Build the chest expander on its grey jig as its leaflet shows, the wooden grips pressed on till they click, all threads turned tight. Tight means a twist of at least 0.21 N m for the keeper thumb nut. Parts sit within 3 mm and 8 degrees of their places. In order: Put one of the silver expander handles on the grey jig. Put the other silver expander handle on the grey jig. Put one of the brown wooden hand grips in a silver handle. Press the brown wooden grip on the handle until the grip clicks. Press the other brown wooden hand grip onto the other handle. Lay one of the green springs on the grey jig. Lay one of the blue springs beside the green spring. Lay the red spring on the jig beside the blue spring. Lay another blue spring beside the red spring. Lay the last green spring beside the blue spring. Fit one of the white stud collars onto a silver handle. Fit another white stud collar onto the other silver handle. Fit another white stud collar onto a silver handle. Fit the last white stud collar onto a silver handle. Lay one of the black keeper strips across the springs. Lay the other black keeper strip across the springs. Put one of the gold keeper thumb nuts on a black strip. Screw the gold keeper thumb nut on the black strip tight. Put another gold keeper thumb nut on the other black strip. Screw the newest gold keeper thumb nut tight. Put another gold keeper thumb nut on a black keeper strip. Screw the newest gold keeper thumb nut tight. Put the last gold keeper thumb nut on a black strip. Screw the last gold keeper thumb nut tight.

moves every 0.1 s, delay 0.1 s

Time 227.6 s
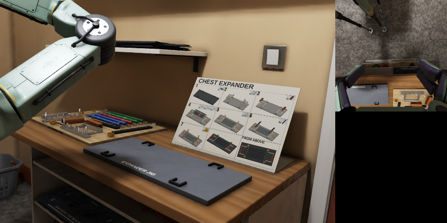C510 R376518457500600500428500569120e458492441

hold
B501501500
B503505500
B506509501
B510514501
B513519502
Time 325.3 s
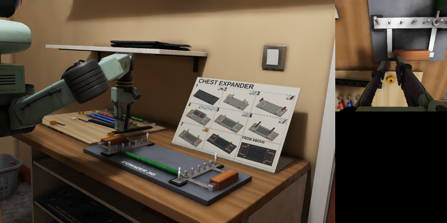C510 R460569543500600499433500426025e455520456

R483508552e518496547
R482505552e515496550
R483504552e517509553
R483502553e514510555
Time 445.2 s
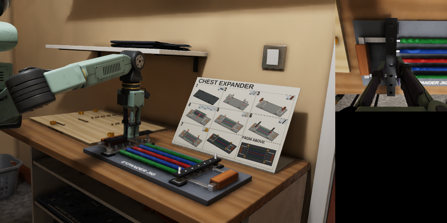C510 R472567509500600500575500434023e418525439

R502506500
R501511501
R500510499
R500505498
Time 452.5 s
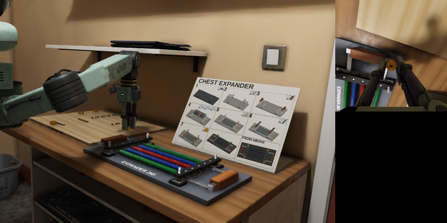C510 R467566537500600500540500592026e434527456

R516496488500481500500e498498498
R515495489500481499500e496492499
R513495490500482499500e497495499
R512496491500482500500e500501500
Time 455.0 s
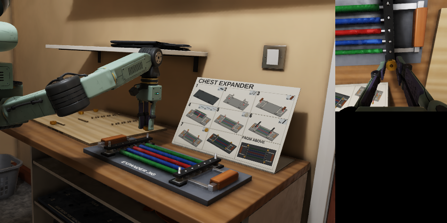C510 R486563525500600500428500569026e436530456

R502508500
R500506502
R498502503
R497501500
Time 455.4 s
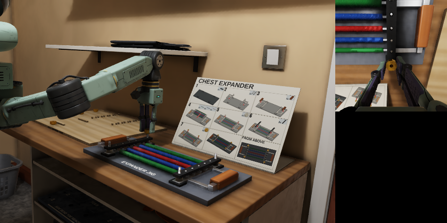C510 R487566526500600500426500567026e436531456

R497500498
R499500497
R501501497
R501503499
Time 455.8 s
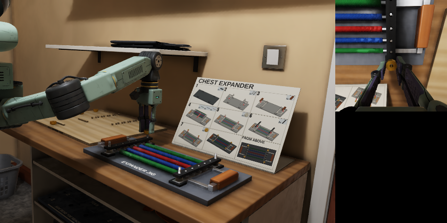C510 R486566526500600500426500567026e436531455

R500506501
R499507501
R499507500500504500500
R500504500500523500500
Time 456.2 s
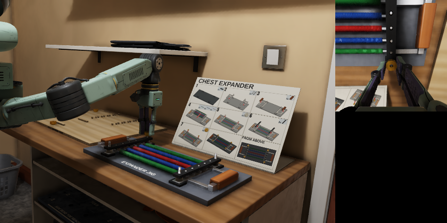C510 R486568526500600499426500567026e436532455

R499502500500544500500
R499502499500554500500
R499503499500556500500
R499503500500557500500e493483500
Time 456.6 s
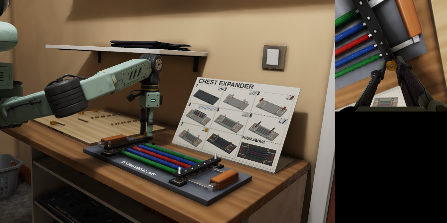C510 R486569525500600500470500595026e435530455

R499502500500557500500
R499502500500557501500
R499502500500558501500
R499502500500557500500
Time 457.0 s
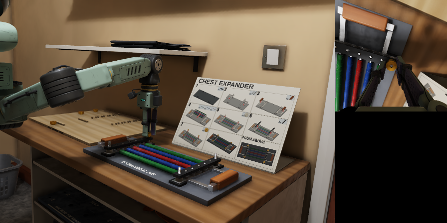C510 R486569525500600500551500586026e432523455

R499502500500556500500e499498500
R499502500500556500500
R499502500500556500500e501503499
R499502501500556500500
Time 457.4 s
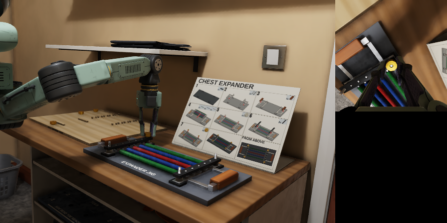C510 R486569526500600500598500519026e431520455

R499502501500556500500e501502500
R499502501500557500500e502503500
R500502501500556500500e500500500
R500502501500556500500e501502500
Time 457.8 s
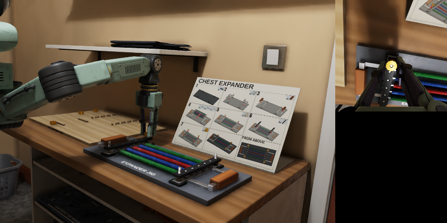C510 R486569526500600500580500439026e431520455

R500502501500557500500
R500502501500557500500e501502500
R500502500500557500500
R500502500500556500500e500502499
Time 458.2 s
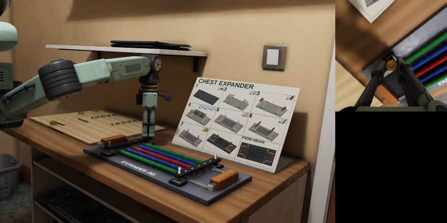C510 R486569526500600499508499400026e431520455

R500502500500557500500e501504499
R500502500500557500500e500501500
R500503500500557500500e501503499
R500503500500557500500
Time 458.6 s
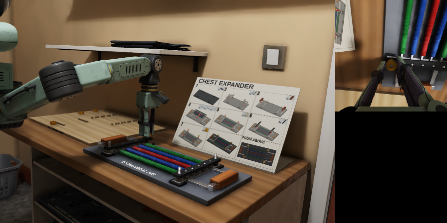C510 R486569526500600499432500427026e431520456

R500503500501557500500e500502499
R500503500500557500500e500502499
R500502500500552500500e500501499
R500502500500533500500
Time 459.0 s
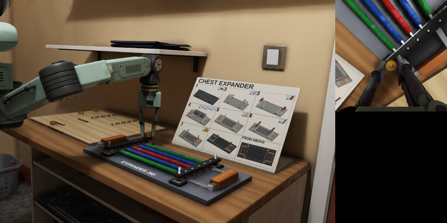C510 R487569526500600499400500502026e431520456

R500502500500512500500
hold
hold
R500502500500477500510
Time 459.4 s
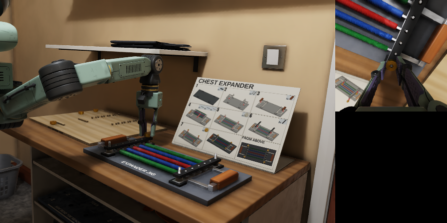C510 R487569526500600499405500531026e431520456

R500502501500454500500
R500502501500445500500e507520497
R499500500500444500500
R499500500500445501500
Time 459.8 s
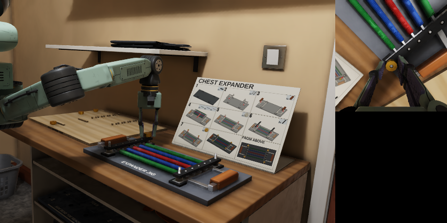C510 R487570526500600499403500477036e433525455

R500500501500444500500
R500500501500443500500e500501500
R499500500500444500500
R499500499500444500500
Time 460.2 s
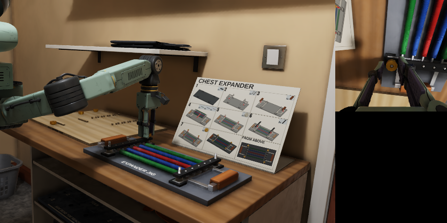C510 R486570526500600500451500413036e434529455

R500501500500444500500e499497500
R500500500500445501500
R499499499500444500500e500499500
R500500500500444500500e498496499
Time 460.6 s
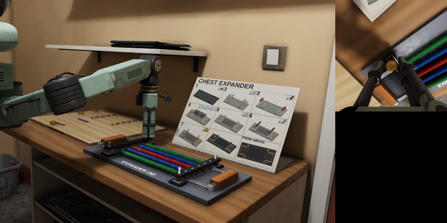C510 R486569526500600500532500405036e434529455

R500500499500444500500
R499500500500444500500e501505499
R500501500500445500500e499497500
R500500499500444500500
